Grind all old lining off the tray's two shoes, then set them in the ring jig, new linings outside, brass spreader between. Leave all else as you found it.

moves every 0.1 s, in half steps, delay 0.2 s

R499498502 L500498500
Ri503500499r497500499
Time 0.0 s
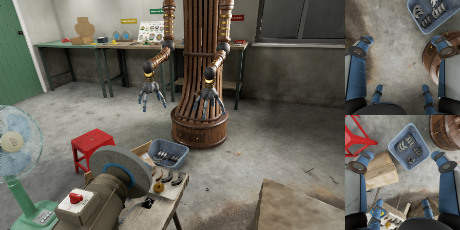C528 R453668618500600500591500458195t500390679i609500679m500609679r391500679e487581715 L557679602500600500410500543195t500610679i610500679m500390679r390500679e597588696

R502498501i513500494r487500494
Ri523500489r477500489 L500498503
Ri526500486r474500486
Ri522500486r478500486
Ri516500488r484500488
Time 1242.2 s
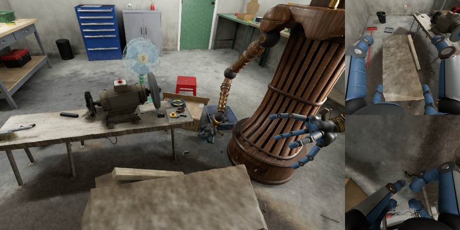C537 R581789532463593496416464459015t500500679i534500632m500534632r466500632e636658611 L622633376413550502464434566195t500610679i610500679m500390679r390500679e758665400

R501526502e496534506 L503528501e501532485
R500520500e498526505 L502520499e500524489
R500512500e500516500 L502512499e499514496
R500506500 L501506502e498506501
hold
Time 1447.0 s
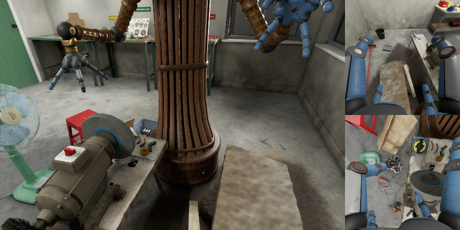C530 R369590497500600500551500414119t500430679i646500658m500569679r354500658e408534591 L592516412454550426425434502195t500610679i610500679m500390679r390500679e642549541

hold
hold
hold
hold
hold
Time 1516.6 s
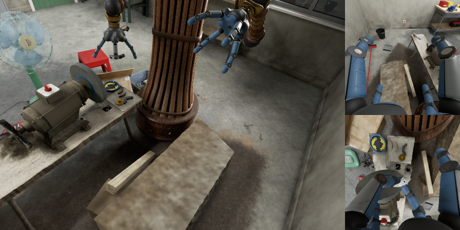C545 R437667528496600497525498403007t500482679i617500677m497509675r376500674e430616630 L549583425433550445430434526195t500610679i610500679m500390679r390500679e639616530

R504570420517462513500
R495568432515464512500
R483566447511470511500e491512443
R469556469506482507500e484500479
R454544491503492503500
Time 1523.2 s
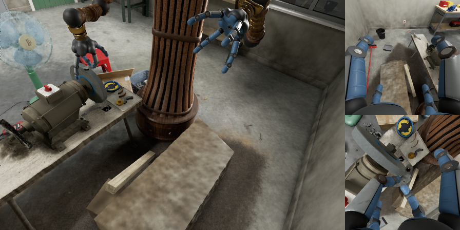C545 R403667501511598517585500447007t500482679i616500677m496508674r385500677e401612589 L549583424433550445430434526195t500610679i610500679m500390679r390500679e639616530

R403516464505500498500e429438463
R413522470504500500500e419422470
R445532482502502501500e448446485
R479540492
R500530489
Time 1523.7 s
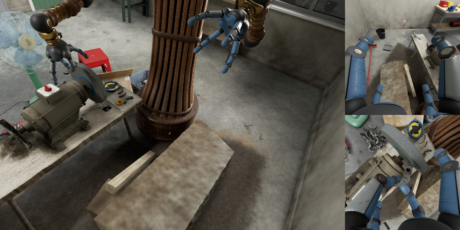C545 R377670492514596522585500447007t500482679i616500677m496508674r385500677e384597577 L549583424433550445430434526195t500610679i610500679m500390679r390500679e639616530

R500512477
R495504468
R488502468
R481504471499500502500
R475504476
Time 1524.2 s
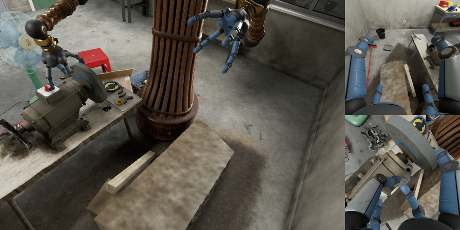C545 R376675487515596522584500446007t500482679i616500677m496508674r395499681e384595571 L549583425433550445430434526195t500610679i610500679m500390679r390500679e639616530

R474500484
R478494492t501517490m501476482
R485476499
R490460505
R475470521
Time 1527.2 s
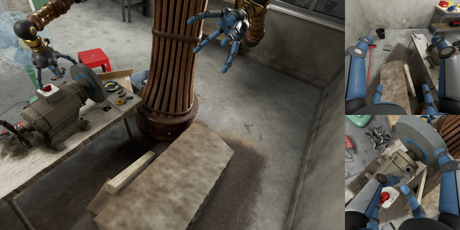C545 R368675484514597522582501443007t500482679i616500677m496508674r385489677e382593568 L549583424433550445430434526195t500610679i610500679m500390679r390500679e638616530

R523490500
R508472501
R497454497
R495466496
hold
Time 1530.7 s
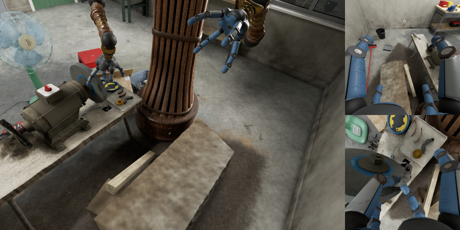C545 R422696511481598509560519423006t500482679i616500677m497508674r384500677e401610599 L549583424433550445430434526195t500610679i610500679m500390679r390500679e639616530

hold
hold
hold
hold
hold
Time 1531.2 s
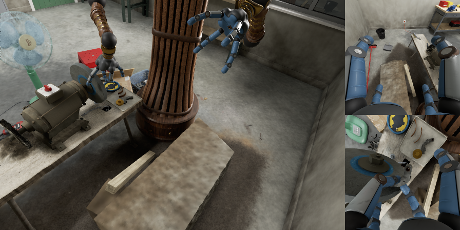C545 R422696511481598509560519423006t500482679i616500677m497508674r384500677e401610599 L549583424433550445430434526195t500610679i610500679m500390679r390500679e639616530

hold
hold
hold
hold
hold
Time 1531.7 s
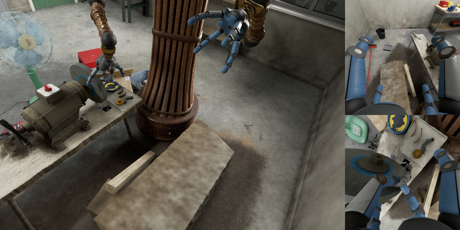C545 R422696511481598509560519423006t500482679i616500677m497508674r384500677e401610599 L549583424433550445430434526195t500610679i610500679m500390679r390500679e638616530

hold
hold
hold
hold
hold
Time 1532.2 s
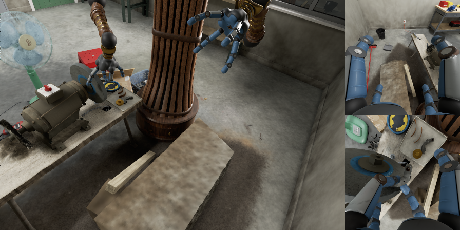C545 R422696511481598509560519423006t500482679i616500677m497508674r384500677e401610599 L549583424433550445430434526195t500610679i610500679m500390679r390500679e638616530

hold
hold
hold
hold
hold
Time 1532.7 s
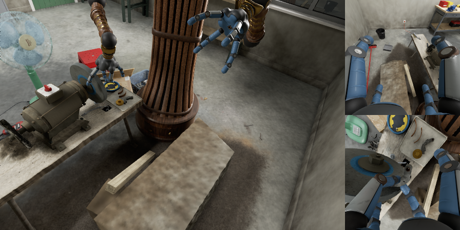C545 R422696511481598509560519423006t500482679i616500677m497508674r384500677e401610599 L549583424433550445430434526195t500610679i610500679m500390679r390500679e638616530

hold
hold
hold
hold
hold
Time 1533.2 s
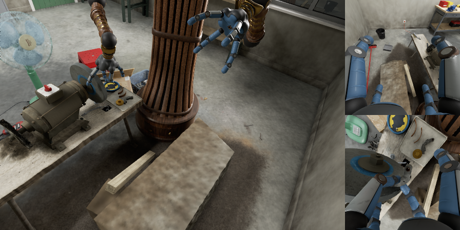C545 R422696511481598509560519423006t500482679i616500677m497508674r384500677e401610599 L549583424433550445430434526195t500610679i610500679m500390679r390500679e638616530

hold
hold
hold
hold
hold
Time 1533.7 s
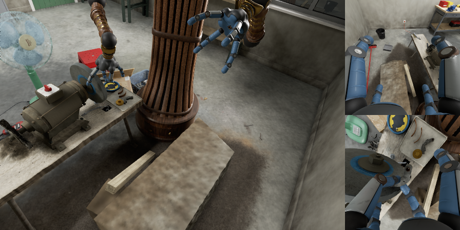C545 R422696511481598509560519423006t500482679i616500677m497508674r384500677e401610599 L549583424433550445430434526195t500610679i610500679m500390679r390500679e638616530

hold
Rt501517490m501477482
hold
hold
hold
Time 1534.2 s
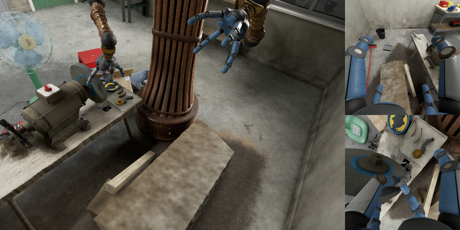C545 R422696511481598509560519423006t500482679i616500677m497508674r384500677e401610599 L549583424433550445430434526195t500610679i610500679m500390679r390500679e638616530

hold
hold
hold
hold
hold
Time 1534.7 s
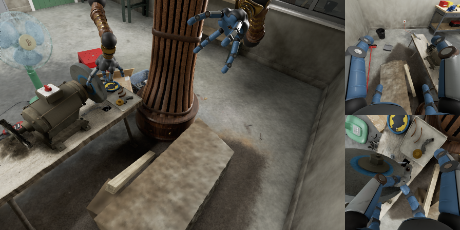C545 R422696511481598509560519423006t500482679i616500677m497508674r384500677e401610599 L549583424433550445430434526195t500610679i610500679m500390679r390500679e638616530

hold
hold
hold
hold
hold
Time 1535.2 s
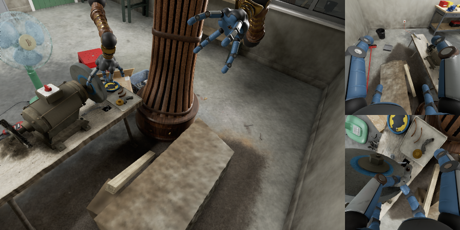C545 R422696511481598509560519423006t500482679i616500677m497508674r384500677e401610599 L549583424433550445430434526195t500610679i610500679m500390679r390500679e638616530

hold
hold
hold
hold
hold
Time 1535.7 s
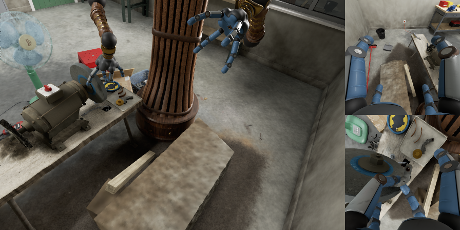C545 R422696511481598509560519423006t500482679i616500677m497508674r384500677e401610599 L549583424433550445430434526195t500610679i610500679m500390679r390500679e638616530

hold
hold
hold
hold
hold
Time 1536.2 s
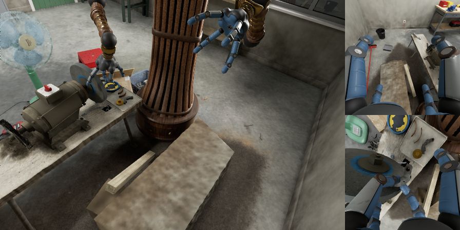C545 R422696511481598509560519423006t500482679i616500677m497508674r384500677e401610599 L549583424433550445430434526195t500610679i610500679m500390679r390500679e638616530

hold
hold
hold
hold
hold
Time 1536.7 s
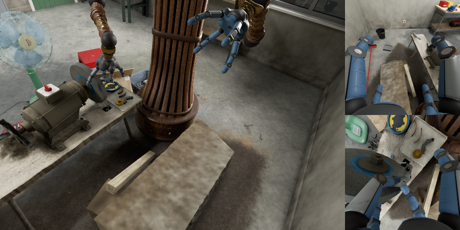C545 R422696511481598509560519423006t500482679i616500677m497508674r384500677e401610599 L549583424433550445430434526195t500610679i610500679m500390679r390500679e638616530

hold
hold
hold
hold
hold
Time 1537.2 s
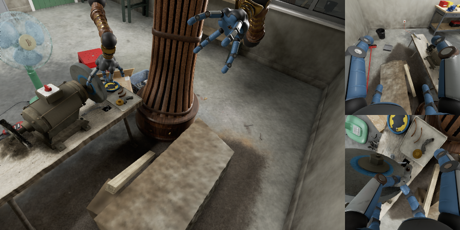C545 R422696511481598509560519423006t500482679i616500677m497508674r384500677e401610599 L549583424433550445430434526195t500610679i610500679m500390679r390500679e638616530

hold
hold
hold
hold
hold
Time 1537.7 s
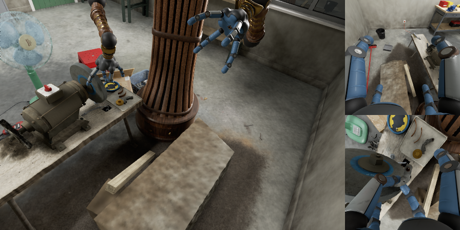C545 R422696511481598509560519423006t500482679i616500677m497508674r384500677e401610599 L549583424433550445430434526195t500610679i610500679m500390679r390500679e638616530

hold
hold
hold
hold
hold
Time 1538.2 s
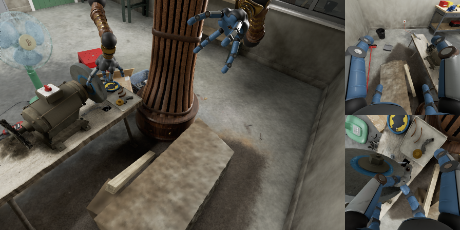C545 R422696511481598509560519423006t500482679i616500677m497508674r384500677e401610599 L549583424433550445430434526195t500610679i610500679m500390679r390500679e638616530

R498502493499502504500
R496504488496506505500
R496504488
R497502490
hold
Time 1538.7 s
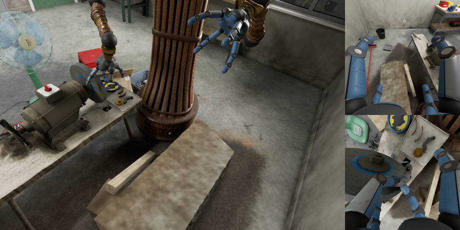C545 R422696510480598508558519421006t500482679i616500677m497508674r384500677e401610598 L549583424433550445430434526195t500610679i610500679m500390679r390500679e638616530

hold
hold
hold
hold
hold
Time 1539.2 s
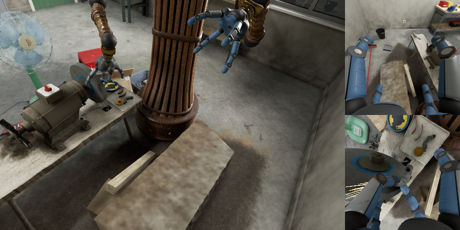C545 R421696510479597509557519420006t500481679i616500677m496508673r384500677e402611598 L549583425433550445430434526195t500610679i610500679m500390679r390500679e638616530

hold
hold
hold
hold
R500502494501498498500
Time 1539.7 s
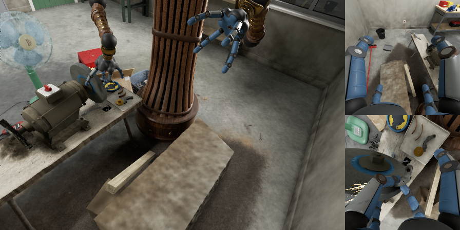C545 R421696510479597509557519420006t500481679i616500677m496508673r384500677e402611598 L549583425433550445430434526195t500610679i610500679m500390679r390500679e638616530

R498500493503498499500
Rm503478483
hold
hold
hold
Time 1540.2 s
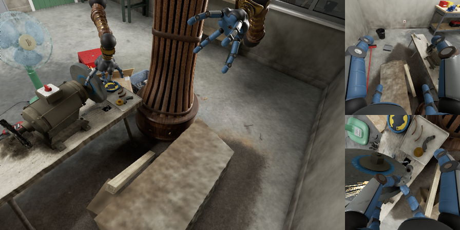C545 R421696509480597510557520420006t500481679i616500677m495508673r384500677e402611597 L549583424433550445430434526195t500610679i610500679m500390679r390500679e638616530

hold
hold
hold
hold
hold
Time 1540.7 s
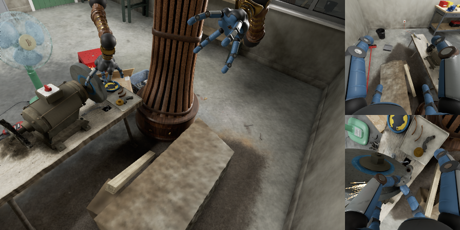C545 R421696509480597510557520420006t500481679i616500677m495508673r384500677e402611597 L549583425433550445430434526195t500610679i610500679m500390679r390500679e638616530

R500502494501498498500
R499502491503498497500
hold
hold
Rt500518490m504478484
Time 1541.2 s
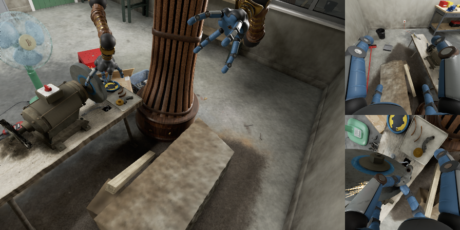C545 R421696509481597512557521421007t500481679i616500677m495508673r384500677e402611596 L549583425433550445430434526195t500610679i610500679m500390679r390500679e639616530

hold
hold
hold
hold
hold
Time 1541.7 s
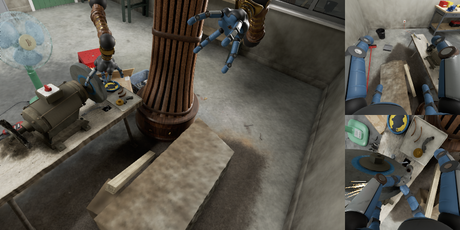C545 R421696509481597512557521421007t500481679i616500677m495508673r384500677e402611596 L549583425433550445430434526195t500610679i610500679m500390679r390500679e638616530

hold
Rt500519489m505478484
hold
hold
R500502494501496498500
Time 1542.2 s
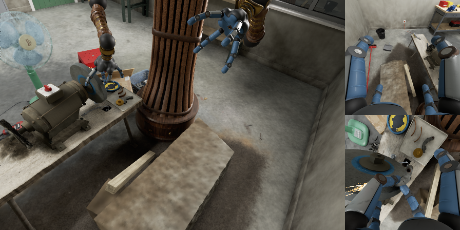C545 R421696509481597512557521421006t500481679i616500677m495508674r384500677e402611596 L549583425433550445430434526195t500610679i610500679m500390679r390500679e639616530

hold
hold
hold
hold
hold
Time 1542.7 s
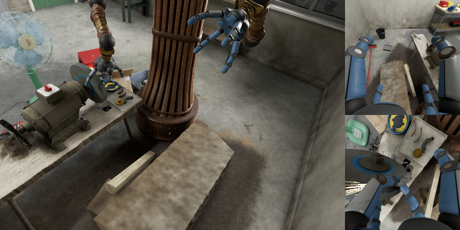C545 R421696509482597513558521421006t500481679i616500677m495508674r384500677e402611596 L549583425433550445430434526195t500610679i610500679m500390679r390500679e638616530

hold
Rm506478484
hold
hold
hold
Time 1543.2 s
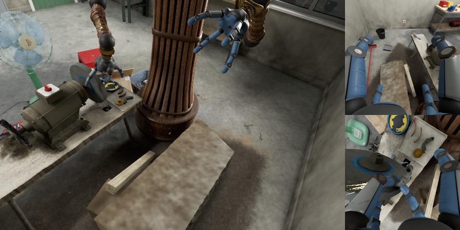C545 R421696509481597513558521421006t500481679i616500677m495508674r384500677e402611596 L549583425433550445430434526195t500610679i610500679m500390679r390500679e638616530

R500504496497498501500
hold
R500502494
hold
hold
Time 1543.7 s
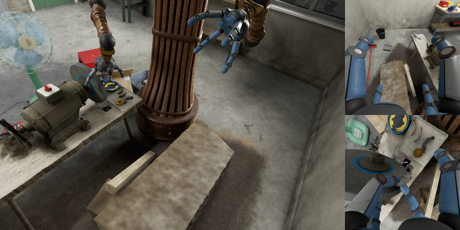C545 R421696509481597512557521421006t500481679i616500677m496508674r384500677e402611596 L549583424433550445430434526195t500610679i610500679m500390679r390500679e639616530

hold
hold
Rt499519489m507478484
hold
hold
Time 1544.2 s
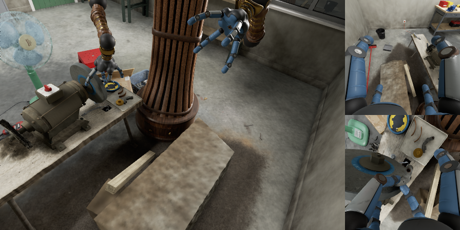C545 R421696509481597512557521421006t500481679i616500677m496508674r384500677e402611596 L549583425433550445430434526195t500610679i610500679m500390679r390500679e638616530

hold
R506502502
R512500509
R518492504
R522486498
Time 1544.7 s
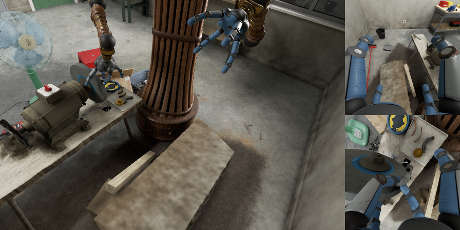C545 R422696510481597511558521421006t500481679i616500677m497508674r384500677e402611597 L549583424433550445430434526195t500610679i610500679m500390679r390500679e639616530

R517490496
R508498496
hold
hold
R516466502
